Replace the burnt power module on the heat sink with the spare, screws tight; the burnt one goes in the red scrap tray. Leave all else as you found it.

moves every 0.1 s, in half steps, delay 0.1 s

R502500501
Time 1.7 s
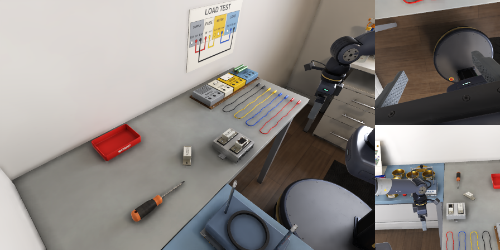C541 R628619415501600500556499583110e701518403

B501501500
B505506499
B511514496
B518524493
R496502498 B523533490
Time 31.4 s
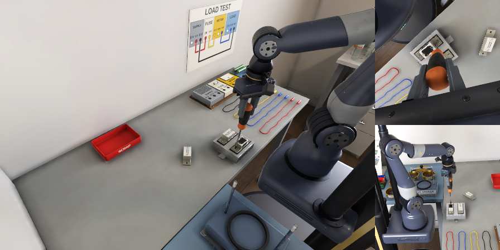C541 R553608388499600500402499481029e631518374

R502498501500614500500
R500498500497614501500
R500500500497614501500
R502500501498614499500
R502500501500616500500
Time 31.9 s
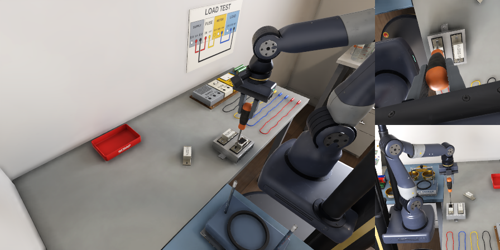C541 R553608388500600500436499577029e631518374

R500498500500614500500
R500498500498614499500
R500500500498614499500
R502500501500616500500
R502500501500614500500
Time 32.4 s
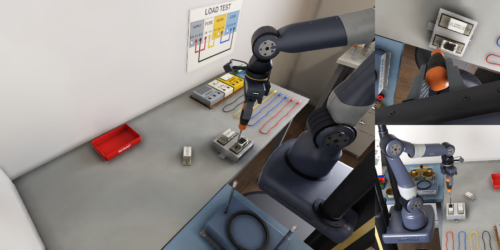C541 R553608388501600500537499593029e630518374

R500498500499614502500
R500498500499616502500
R502500501498614499500
R501500503498614499500
R499498502500614500500
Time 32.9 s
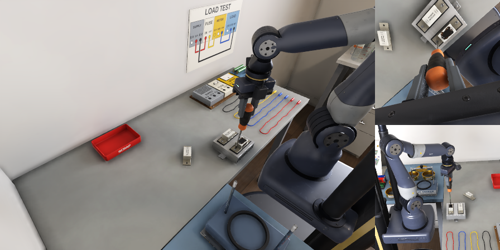C541 R553608388501600499599499511029e630518374

R500500500500604500500
R502506501500566500500
R501512503500516500500
R502510501500456500500
R502504501500410500500
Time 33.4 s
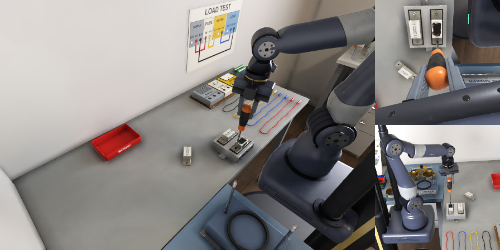C541 R553609388500600500591500458029e630518374

R502504501500390500500
R502504501501384498500
R502504501503382499500
R502504501501384498500
R502504501501386498500
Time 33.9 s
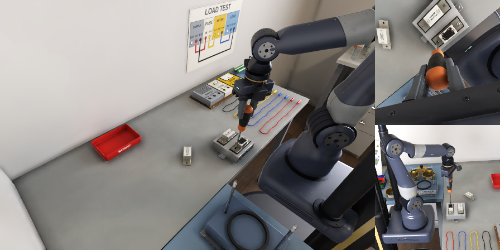C541 R553609388500600500583500556029e630518374

R504504502503384499500
R504504502502384501500
R504504502501384498500
R502504501503382499500
R502504501503384499500
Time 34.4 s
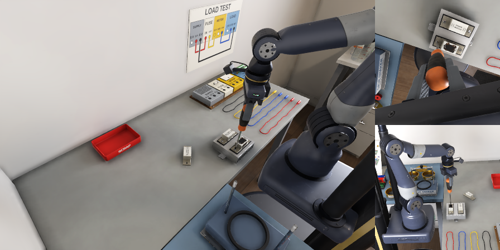C541 R553609388500600500491500600029e630518374

R502504501503384499500
R501504503503384499500
R501504503503384499500
R501504503503384499500
R501504503502386501500
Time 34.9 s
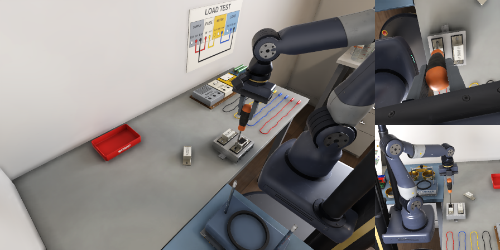C541 R553609388499600500408499540029e630518374

R501504503502382501500
R502504501502384501500
R502504501502384501500
R502504501502384501500
R499504502503392499500
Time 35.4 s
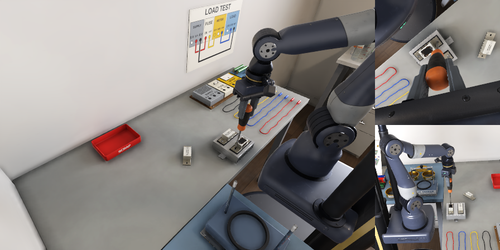C541 R553609388499600500421499439029e631518374

R499504502501430498500
R501504503500474500500
hold
R502504501
R502502501
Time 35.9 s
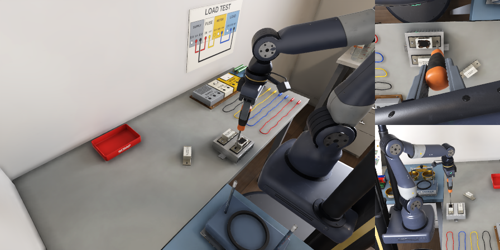C541 R553609388499600500452499412029e630518374

R502496501
R502490501500508500500
R502490501500548500500
R500494500500590500500
R500498500500610500500
R502500501498612499500
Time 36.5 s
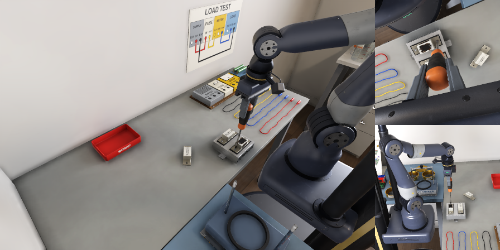C541 R553607388499600501413500452029e631518373

R502500501498612499500
R502498501500614500500
R500498500500614500500
R500500500500612500500
R502500501498614499500
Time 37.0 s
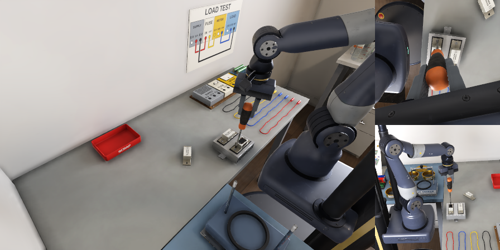C541 R553608388500600501415499553029e631518374

R502498501497614501500
R500498500499614502500
R500500500500614500500
R502500501498614499500
R502500501498612499500
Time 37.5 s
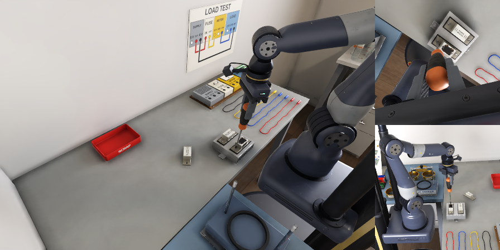C541 R553608388500600500506500600029e631518374

R500498500500614500500
R499498502500616500500
R499500502499614502500
R500500500499612502500
R502498501498616499500
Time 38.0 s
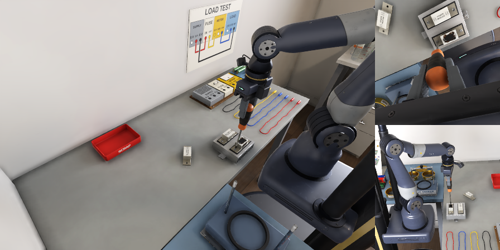C541 R553608388500600500590500543029e630518374

R502498501498616499500
R499500502500616500500
R500502500500604500500
R502506501500568500500
R502512501500518500500
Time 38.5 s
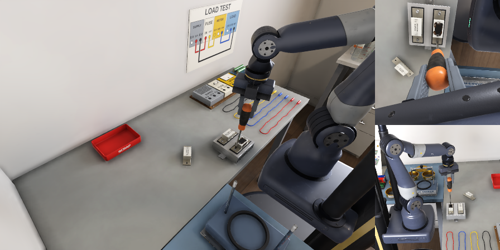C541 R553608388500600500589500454029e630518374

R502510501500456500500
R502504501500410500500
R502504501500388500500
R502504501501384498500
R502504501501384498500
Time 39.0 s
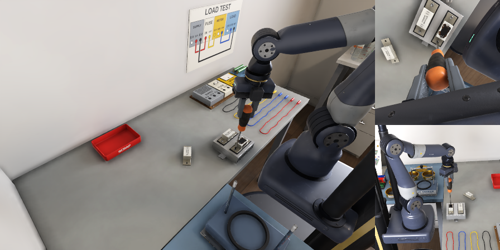C541 R553609388500600500596500526029e630518374

R502504501501384498500
R504504502500382500500
R504504502500384500500
R502504501503384499500
R502504501503384499500
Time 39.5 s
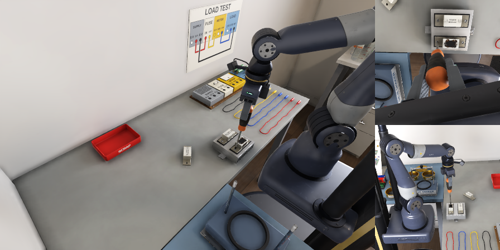C541 R553609388500600500523500597029e630518374

R502504501501384498500
R502504501503382499500
R502504501503382499500
R503504504501384498500
R503504504501384498500
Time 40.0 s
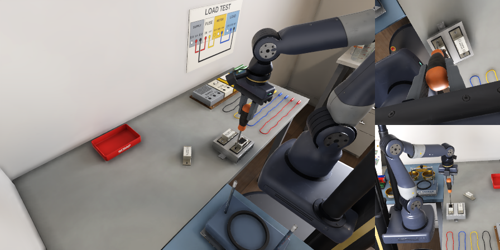C541 R553609388500600500425499567029e630518374

R502504501502386501500
R502504501502384501500
R501504503503382499500
R501504503503384499500
R502504501502384501500
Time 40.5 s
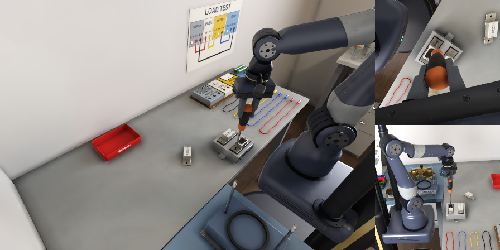C541 R553609388499600500405499468029e630518374

R502504501502382501500
R501504503502392501500
R501504503500430500500
R500504500500474500500
R500504500
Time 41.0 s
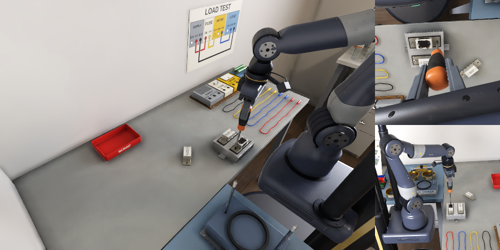C541 R553609388499600500452499413029e630518374

hold
R502502501500500500500
R502496501
R502490501500506500500
R502490501500546500500
R501494503500590500500
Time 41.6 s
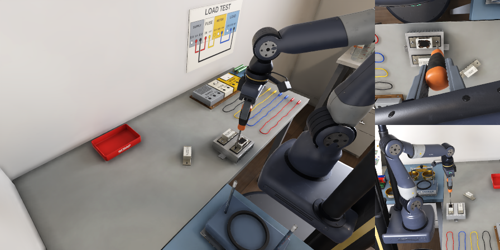C541 R553608388499600500447499415029e631518373

R499498502498610499500
R500500500498614499500
R502500501500614500500
R502498501500612500500
R502498501500614500500
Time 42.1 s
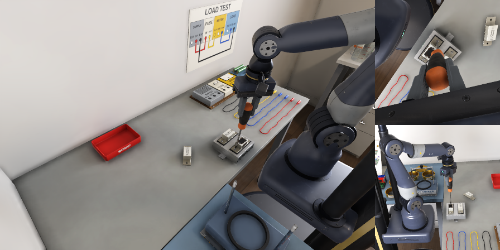C541 R553607388499600501400499502029e631518374

R500500500498614499500
R500500500498614499500
R502498501500612500500
R502498501500614500500
R500500500499614502500
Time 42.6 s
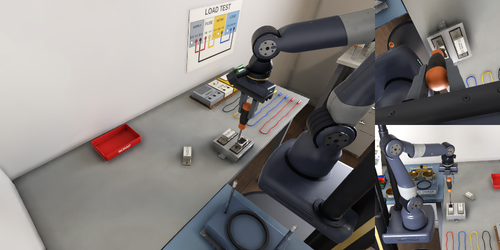C541 R554607388500600501454499589029e631518374

R500500500499614502500
R502498501498614499500
R502498501498612499500
R500500500500612500500
R500500500500614500500
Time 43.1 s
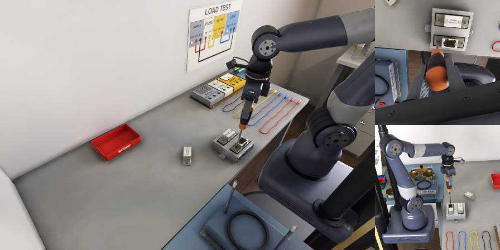C541 R553607388501600500556499583029e630518374

R500500500499614502500
R500500500499614502500
R502498501498616499500
R501498503498614499500
R499500502500606500500
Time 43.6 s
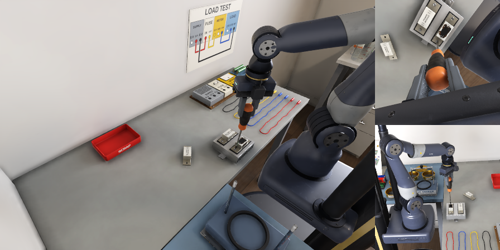C541 R553607388501600499600499490029e630518374

R502508501500566500500
R502512501500516500500
R502508501500456500500
R502504501500410500500
R502504501500390500500
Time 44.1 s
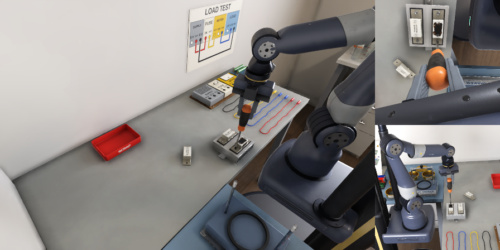C541 R553609388500600500597500474029e630518374

R502504501501384498500
R502504501501382498500
R502504501501384498500
R502504501500386500500
R502504501501384498500
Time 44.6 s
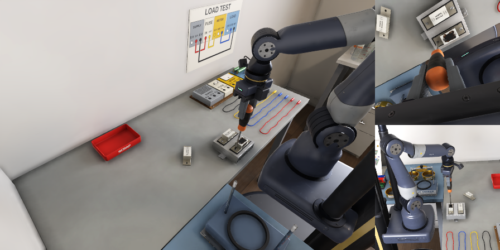C541 R553609388500600500570500572029e630518374

R502504501503384499500
R502504501503382499500
R504504502501384498500
R504504502501384498500
R504504502503384499500
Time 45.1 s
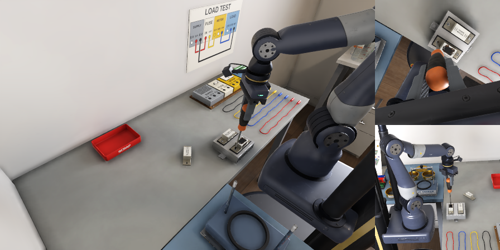C541 R553609388500600500470500595029e630518374

R502504501503384499500
R501504503501384498500
R501504503501382498500
R502504501503386499500
R502504501502384501500
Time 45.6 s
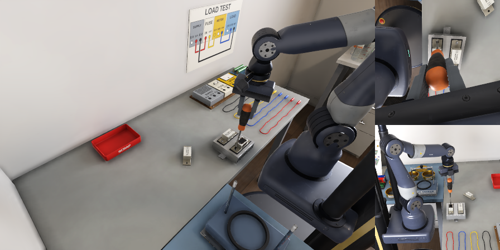C541 R553609388499600500402499520029e630518374

R502504501502384501500
R501504503502382501500
R501504503503384499500
R501504503503392499500
R502504501502432501500
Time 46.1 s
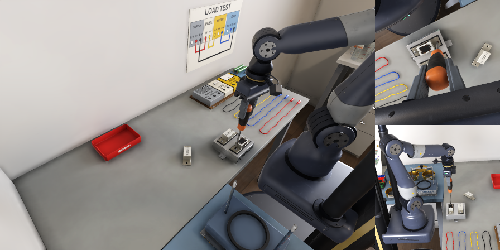C541 R553609388499600500435499424029e630518374

hold
R501504503500494500500
hold
hold
R502496501
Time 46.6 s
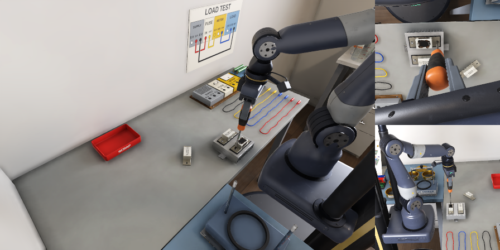C541 R553609388499600499452499412029e630518373

R502490501500508500500
R502490501500548500500
R500494500500590500500
R500498500500610500500
R502498501498612499500
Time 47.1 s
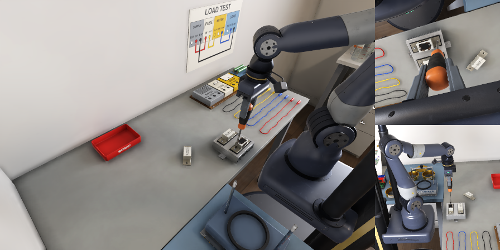C541 R553607388499600500418499442029e631518373

R502500501498614499500
R501500503500614500500
R500500500500614500500
R500498500498614499500
R502498501498612499500
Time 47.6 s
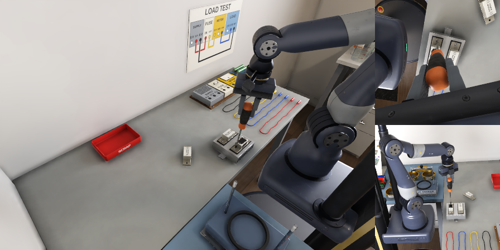C541 R553607388500600501410499544029e631518374

R502500501500614500500
R500500500500616500500
R500498500499614502500
R502498501499612502500
R502500501498614499500
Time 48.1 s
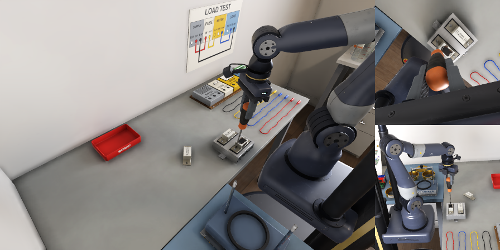C541 R553607388500600501496499600029e631518374

R500500500498614499500
R500500500500614500500
R500498500500612500500
R499498502497614501500
R501500503499616502500
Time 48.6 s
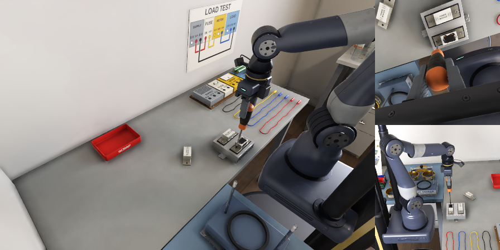C541 R553607388501600500585499553029e630518374

R502500501500614500500
R500498500500614500500
R500500500498606499500
R502506501500566500500
R501512503500516500500
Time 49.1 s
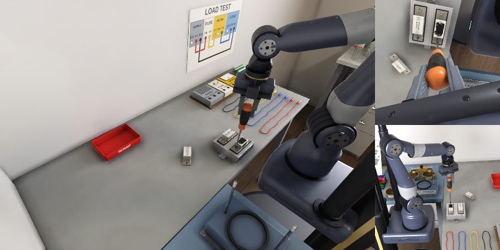C541 R553607388500600499590499456029e630518374

R502510501500456500500
R502504501500410500500
R502502501500388500500
R502504501500386500500
R502502501500386500500
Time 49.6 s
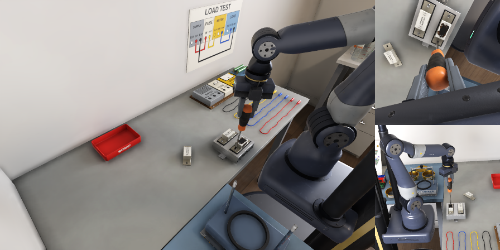C541 R553609388500600500599500516029e630518374

R502502501501382498500
R502504501503382499500
R502504501503384499500
R502502501501386498500
R502502501501384498500
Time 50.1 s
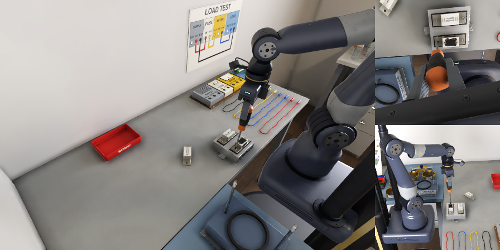C541 R553609388500600500534500594029e630518374

R504504502500384500500
R504504502500384500500
R502504501503384499500
R502502501503384499500
R502504501503384499500
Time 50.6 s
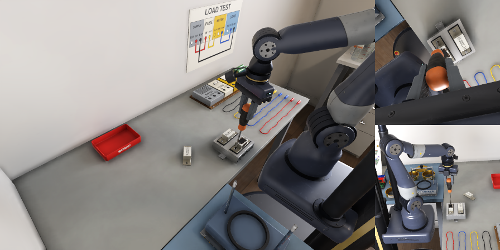C541 R553609388499600501433499575029e631518374

R502504501503384499500
R501504503503384499500
R501502503501384498500
R501504503501386498500
R502504501502384501500
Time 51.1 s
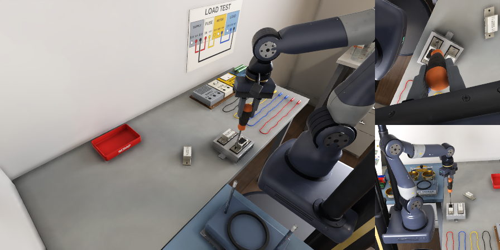C541 R553609388499600500403499477029e630518374

R502504501502386501500
R502502501502392501500
R501504503500430500500
hold
hold
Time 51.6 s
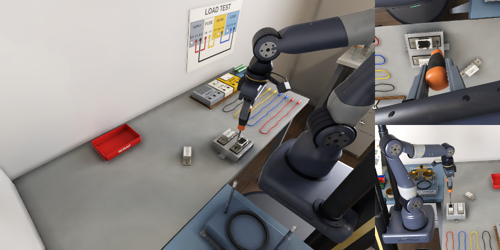C541 R553609388499600499452499412029e630518373

hold
R502496501
R502490501500508500500
R502490501500546500500
R500494500500590500500
R500498500500610500500
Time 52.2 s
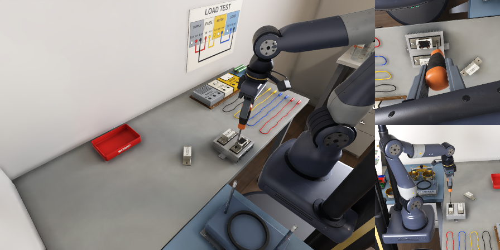C541 R553607388499600500432499427029e631518373

R502498501500612500500
R502498501498612499500
R502500501498616499500
R502500501498614499500
R500500500500614500500
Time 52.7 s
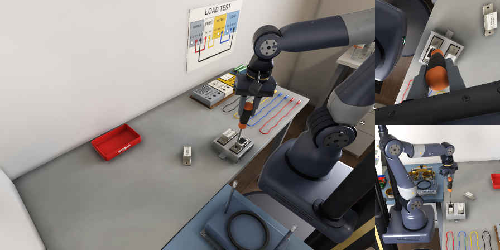C541 R554607388500600501403500523029e631518373

R500498500500614500500
R500498500500614500500
R502500501498614499500
R502500501497612501500
R500500500499614502500
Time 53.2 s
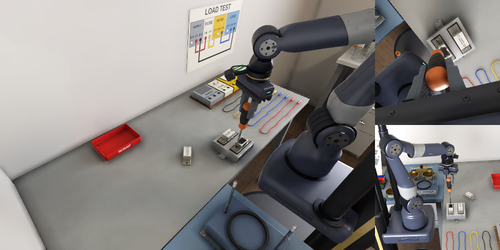C541 R554607388501600500474500597029e631518374

R500498500500614500500
R500498500498616499500
R501500503498612499500
R501500503500614500500
R500500500500614500500
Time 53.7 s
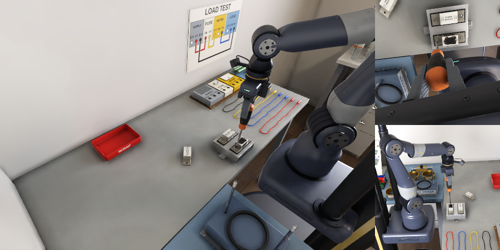C541 R553607388501600500572500569029e630518374

R500498500500614500500
R502498501499612502500
R501500503499614502500
R502502501498608499500
R500506500498566499500
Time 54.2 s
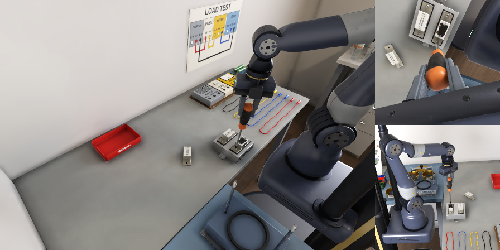C541 R553607388500600500595500470029e631518374

R499510502500516500500
R502508501502456501500
R502504501500410500500
R502504501500390500500
R502504501501384498500
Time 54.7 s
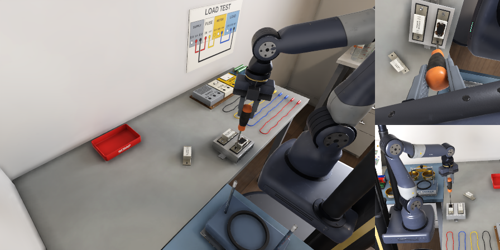C541 R553609388500600500600500495029e630518374

R502504501501384498500
R502504501501384498500
R502504501501386498500
R502504501501384498500
R504504502500384500500
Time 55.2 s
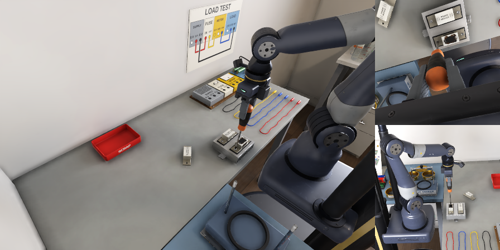C541 R553608388500600500553500585029e630518374

R504504502500382500500
R502504501503384499500
R502504501503384499500
R502504501503384499500
R504504502503384499500
